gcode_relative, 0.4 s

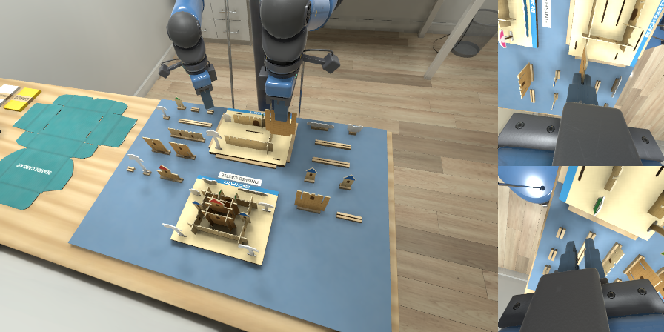R 371 -96 918, 0 1 -100, 82 57 0, 15. L 473 158 1016, 0 1 -100, -100 0 0, 2. Base. Camera 858 225 1421, -48 -22 -85, -27 96 -9

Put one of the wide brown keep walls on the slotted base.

T1 G91 G1 X-20.1 Y-82.7 Z0.4 A0.0 B0.2 C-20.7 S15.3
T2 G91 G1 X-47.1 Y-66.8 Z-36.1 A0.0 B0.0 C0.0 S0.0
